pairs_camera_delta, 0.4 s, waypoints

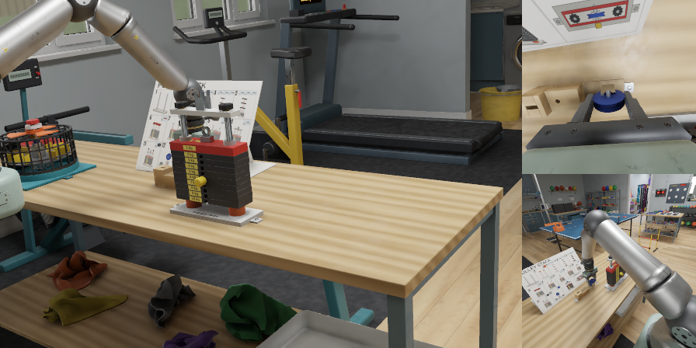R -173 -2 1694, 9 96 28, 80 10 -59, 54. Base. Camera 1294, -9 -95 -28

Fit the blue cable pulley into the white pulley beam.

position x=-4 y=-40 z=-12 rotation rx=-0.1 ry=+0.0 rz=+0.0 grip=-10 | base forward=+0 left=+0 turn_left=+0.0
